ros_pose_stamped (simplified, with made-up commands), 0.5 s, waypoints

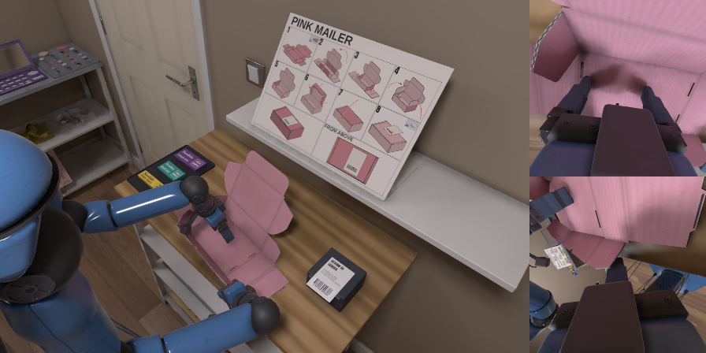R 374 -153 871, 8 76 -64, -7 -64 -77, 0. L 515 27 868, 26 -3 -96, -11 -99 0, 93. Base. Camera 86 -591 1808, 52 50 -70, 69 -72 0
right_pose: {position: {x: 0.3739, y: -0.1528, z: 0.8710}, orientation: {x: -0.905, y: 0.051, z: -0.023, w: 0.422}}
right_gripper: {position: 0.0000}
left_pose: {position: {x: 0.5155, y: 0.0271, z: 0.8678}, orientation: {x: 0.990, y: -0.056, z: 0.133, w: 0.007}}
left_gripper: {position: 0.0934}
base: {forward: 0.0000, left: 0.0000, turn_left: 0.000}

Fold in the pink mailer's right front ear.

right_pose: {position: {x: 0.4008, y: -0.1549, z: 0.8797}, orientation: {x: -0.905, y: 0.052, z: -0.022, w: 0.422}}
left_pose: {position: {x: 0.5149, y: 0.0261, z: 0.8537}, orientation: {x: 0.990, y: -0.056, z: 0.129, w: 0.010}}
left_gripper: {position: 0.0936}
base: {forward: 0.0000, left: 0.0002, turn_left: 0.001}
